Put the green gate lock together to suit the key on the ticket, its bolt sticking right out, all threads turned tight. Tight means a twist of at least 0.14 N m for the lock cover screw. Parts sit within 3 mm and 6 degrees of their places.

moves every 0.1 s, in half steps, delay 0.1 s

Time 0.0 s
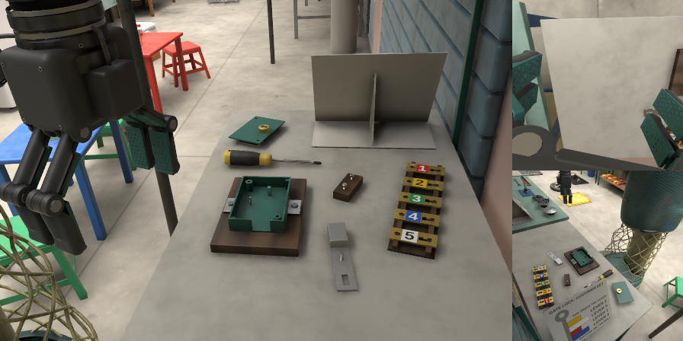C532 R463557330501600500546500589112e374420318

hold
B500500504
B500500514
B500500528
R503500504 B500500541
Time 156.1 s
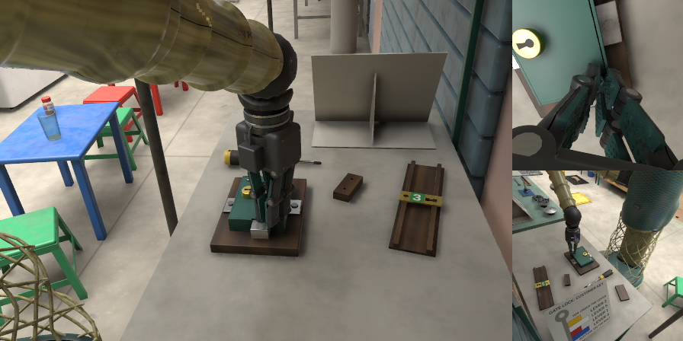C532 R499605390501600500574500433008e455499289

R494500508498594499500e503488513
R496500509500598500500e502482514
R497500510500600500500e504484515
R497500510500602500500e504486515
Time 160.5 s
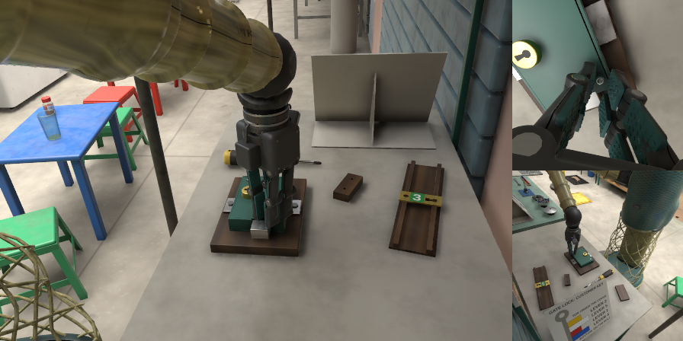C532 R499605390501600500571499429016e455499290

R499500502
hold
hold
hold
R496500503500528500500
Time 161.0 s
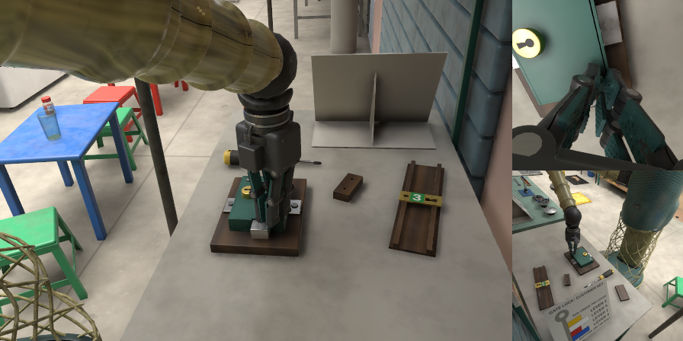C532 R499605390501600500576499435008e455499290

R495500506500568500500e501492507
R494500508500594500500e502490510
R496500509500600500500e503488513
R497500510500600500500e504486515
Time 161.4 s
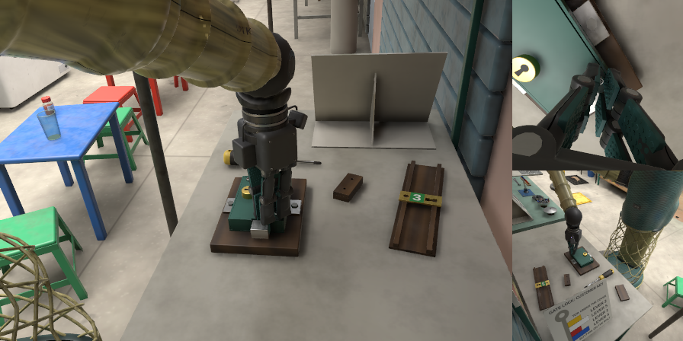C532 R499605391501600500542499409008e456497291

R499500511500602500500e504484515
R499500511500604500500e505486518
R501500512500602500500e505486518
R504500511500602500500e505486518
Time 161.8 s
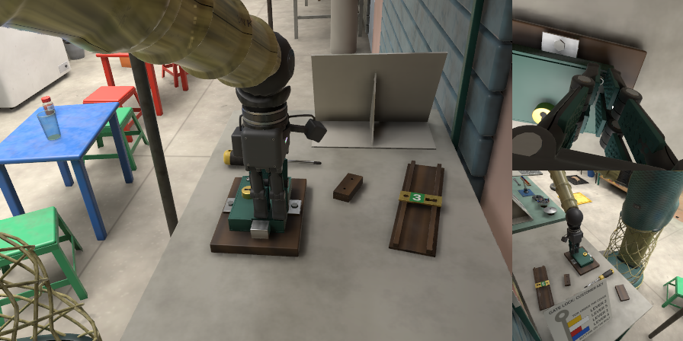C532 R499605392500600499467500406008e456494294

R504500509500604500500e504484520
R507500508500606500500e503484517
R508500506498608499500e503486517
R509500504498606499500e501482516
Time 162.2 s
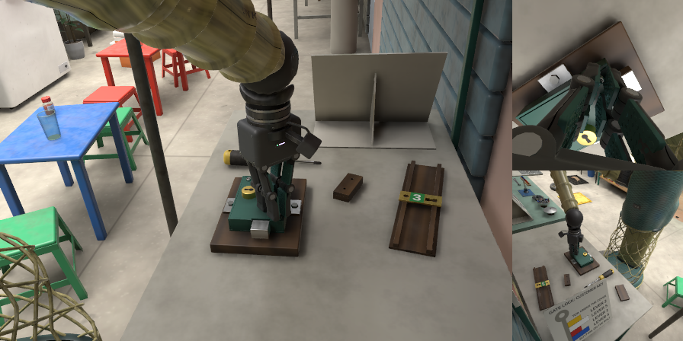C532 R500605394499600499410499456008e457490298

R510498503500606500500e498478517
R508498502500608500500e498476517
R509498500499606497500e496472516
R508498497498604499500e497474519
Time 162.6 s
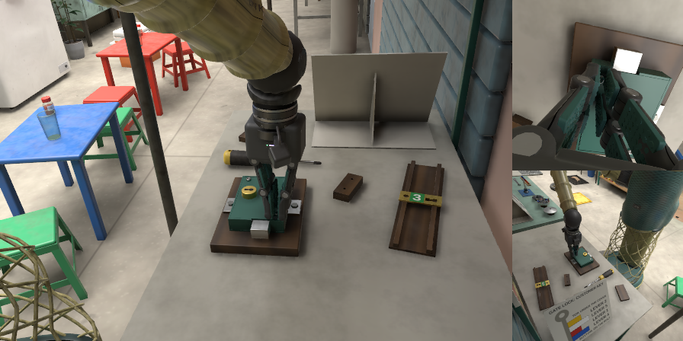C532 R502605394498600500407499536008e457486302

R506498496498604499500e496472518
R503498495498606499500
R501498494498606499500e493468519
R501498494498594499500
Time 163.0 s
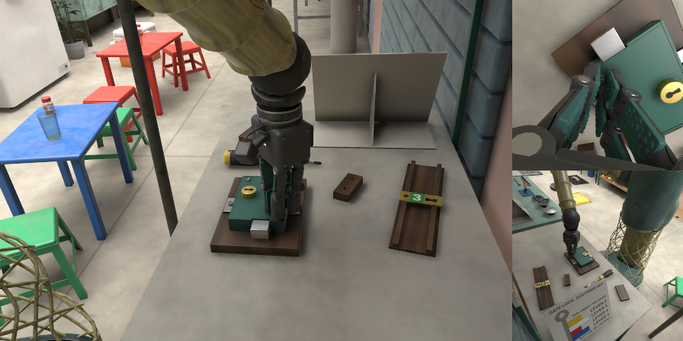C532 R503605393499600501460499592008e456480306

R499498497500552500500
hold
hold
R496498507499456502510e505518489
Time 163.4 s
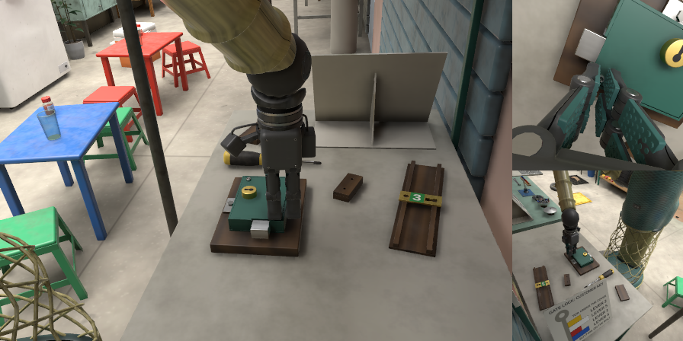C532 R504605391500600501503499600008e455476308

R496498512500412500508e507530481
R495498511502398501500e506532479
R495500506502396501500e505532480
R495500506502396501500e505530480
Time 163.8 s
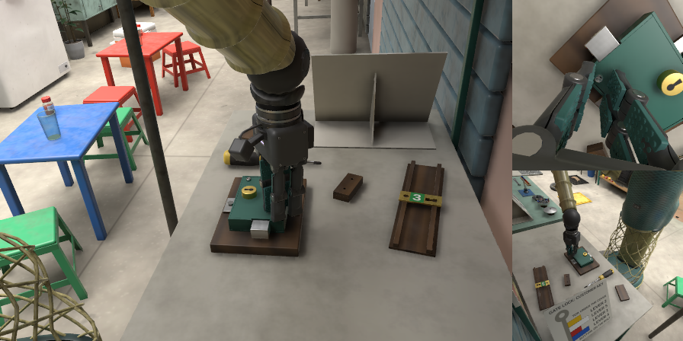C532 R503605393499600500444499583018e457482304

R493500505500398500500e505528485
R491500504500398500500e503522486
R492500503502404501500e501520485
R495498502502440501500
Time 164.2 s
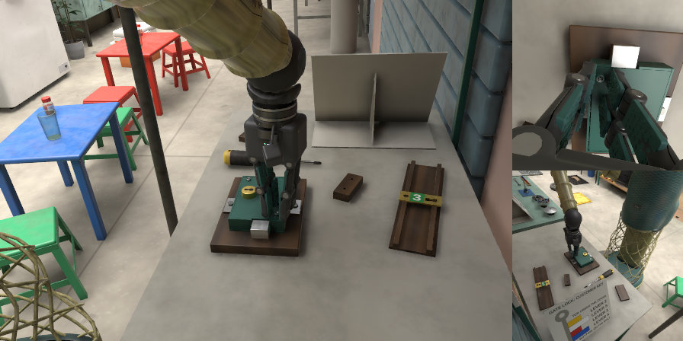C532 R502605394499600499404499529016e457486302

R497502501500480500484
hold
hold
hold
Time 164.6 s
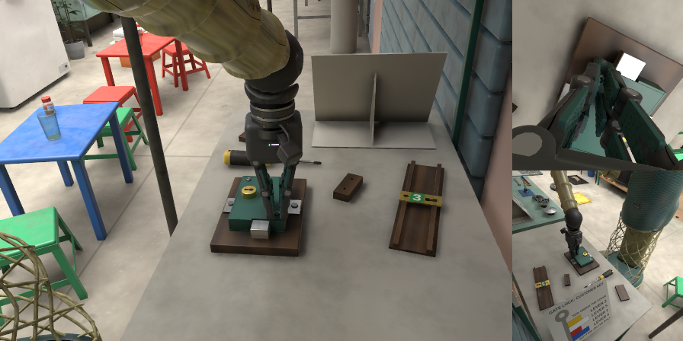C532 R501605394499600499400499503008e457488301

R500500500500508500500
R504500500500544500500e499494502
R507500499500582500500
R508500497498600499500e497478514
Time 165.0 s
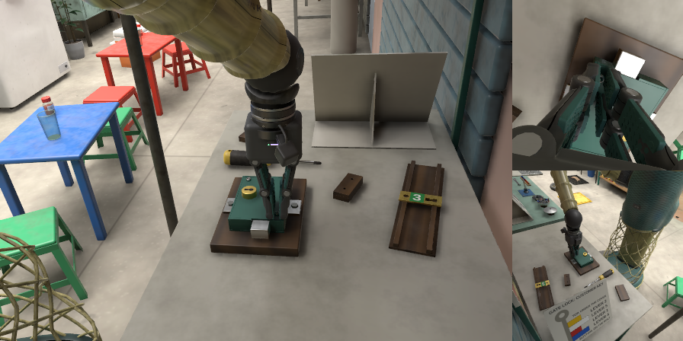C532 R501605394499600500401499517008e457487301

R506500496498602499500
R504500496498604499500e495474515
R503500495498604499500
R501500494498602499500e495470520
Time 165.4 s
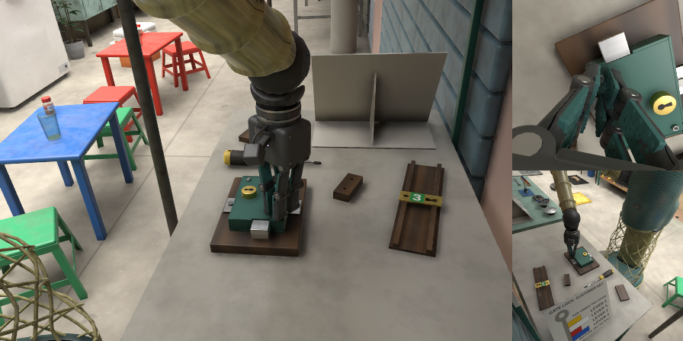C532 R503605393499600501449499586008e456480305

R501500494498596499500
R499500497499558502500e496482512
R499500502499520502500
R498500504500504500500
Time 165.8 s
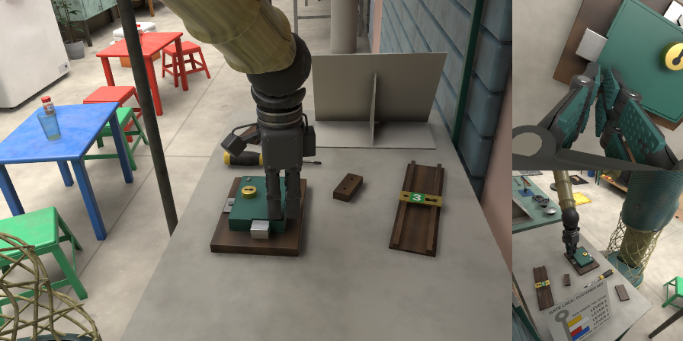C532 R503605391500600501501499600008e456476308

hold
hold
R498500504500498500510
hold
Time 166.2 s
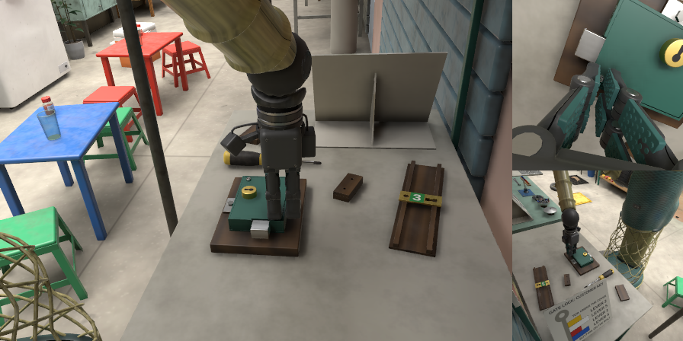C532 R503605391500600501503499600008e456476308

hold
R500498500
R501496498
R500484500
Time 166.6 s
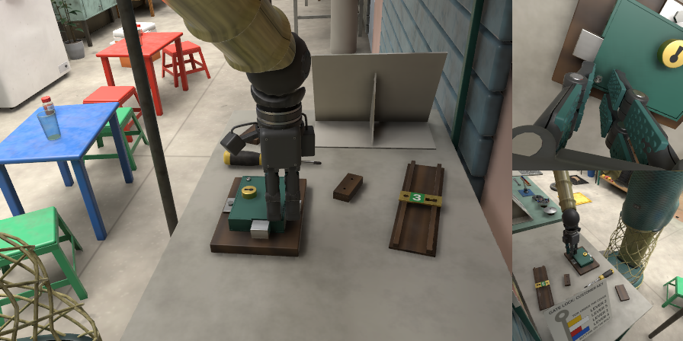C532 R503605392500600501503499600018e456476308

R497472505500500500503e492488494
R489462526501502494500e491476509
R481460551500504487508e491458536
R469474581498506481500e497448577
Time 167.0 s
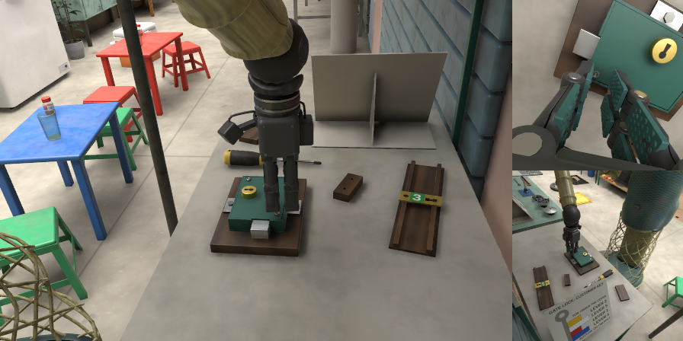C532 R502598395503600501504499600024e454470311

R461492601497506474507e500442612
R458500611498506472500e498442638
R457498613498508472504e491446648
R456498610498508472500e485456651
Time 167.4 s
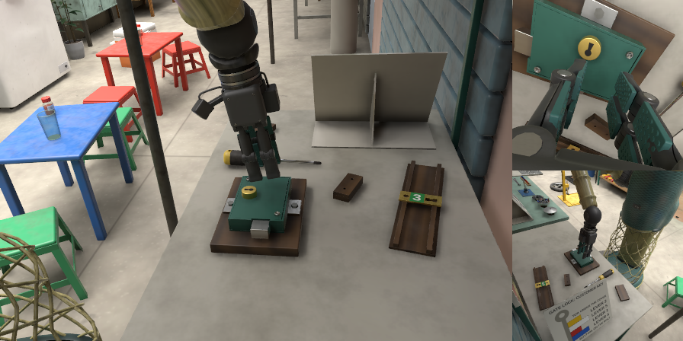C532 R494596418521598498509500600037e454458340

R456500610498506472507e480466653
R458498611498506472500e473474654
R460500603497508474504e471488644
R466510581499506479500e477502618
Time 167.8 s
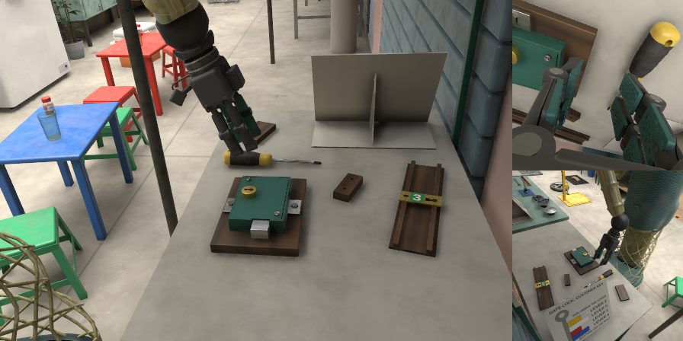C532 R487596439539592495513500599045e450452365

R480522555499504484500e487512585
R492526525
R496526507
R500514500
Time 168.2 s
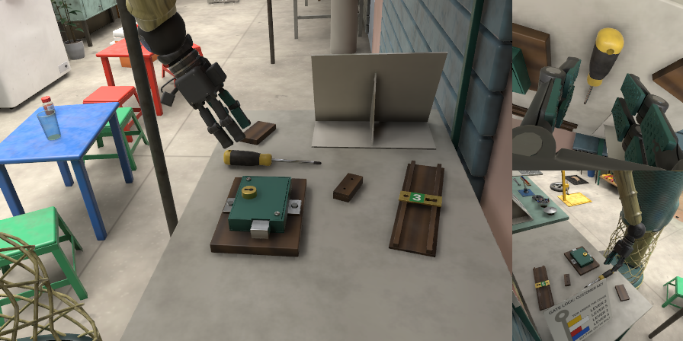C532 R482601453549587492517500599048e448455386

hold
hold
hold
hold
hold
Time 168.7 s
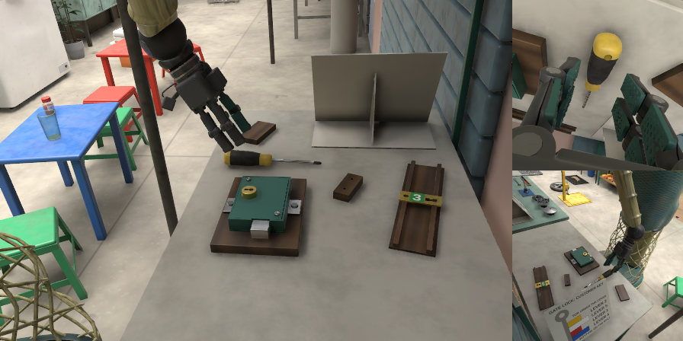C532 R482602453549587492517500599048e448456386

hold
R499500497
hold
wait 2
R496518503
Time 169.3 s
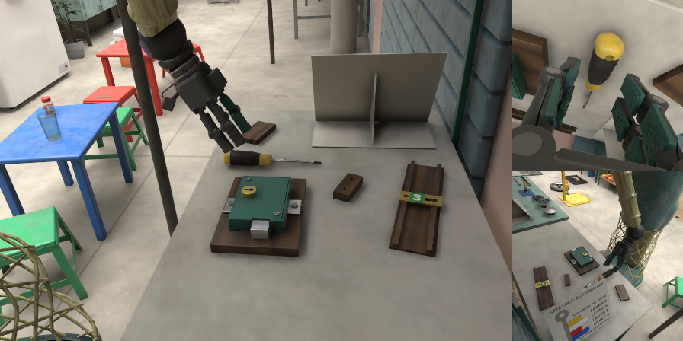C532 R482602452549587492517500599048e448456386

R494534504500498500500
R496538503
R499532502
R500526500
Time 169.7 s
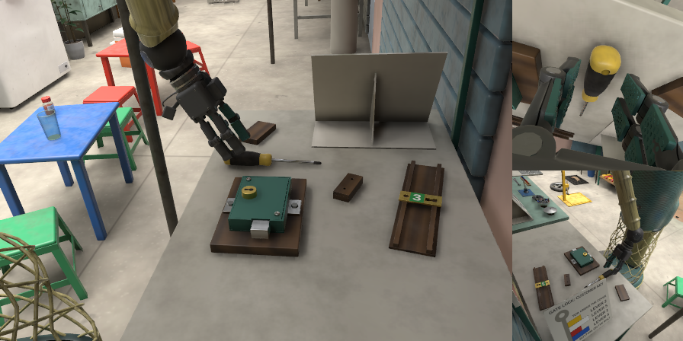C532 R481608453549587492516500599048e450459389

R498520499e512518504
R498512499
R500504500
hold
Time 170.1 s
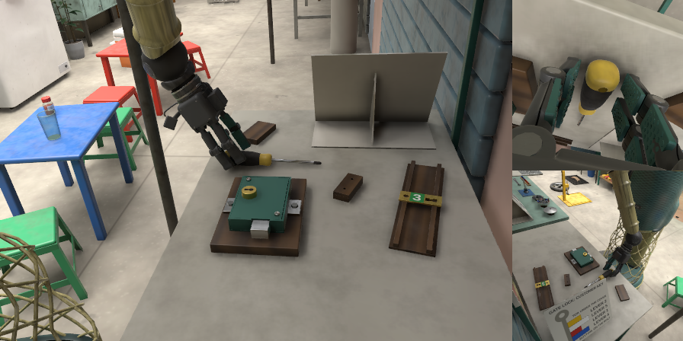C532 R481612453549587493516500599048e452463390

R500498500500500500472
hold
R500500500
hold
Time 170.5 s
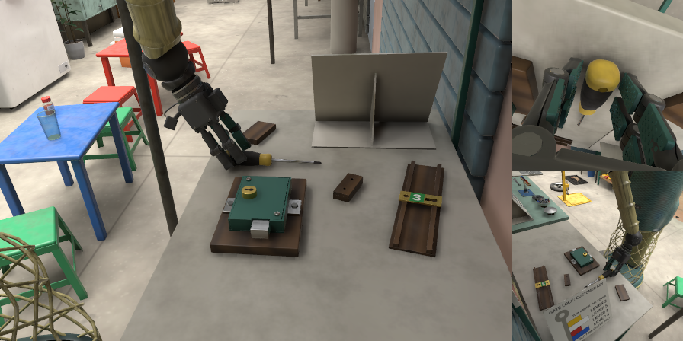C532 R481612453549587493516500599034e452463390

hold
hold
R500476500
R500450500
R499424497500494504500
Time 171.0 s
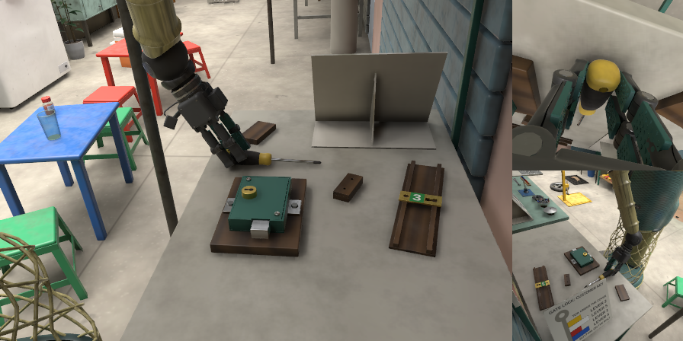C532 R481610453549587493516500599032e451461390

R501414494502486510500e482446428
R502422487502472519500e497462398
R504436484500460527500e512484377
R504446482498456530500e523506373
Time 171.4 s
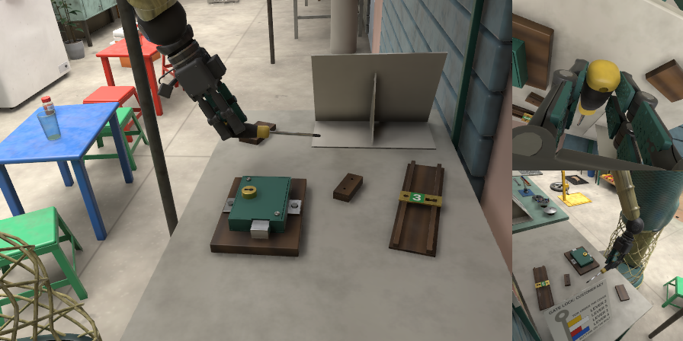C532 R481592451540591500500500600032e448450368

R504454482496456530500e530526381
R502460483495456529500e533542394
R503460481492454530500e535552408
R504456478487450531500e532556427
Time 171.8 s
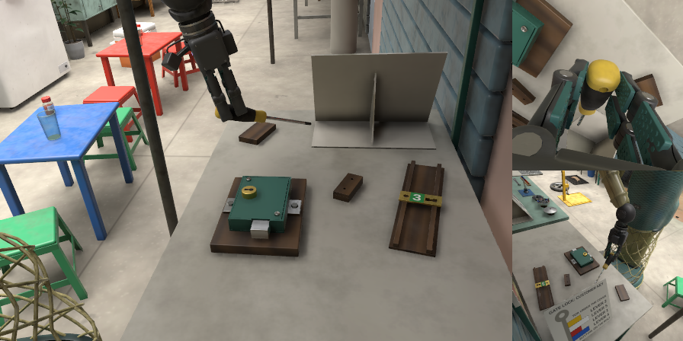C532 R482583447521598507471499596032e453455349

R504454475482446531500e529552452
R504454475478440531500e525544481
R504454475473438531500e521532508
R504458473469438527500e513518531
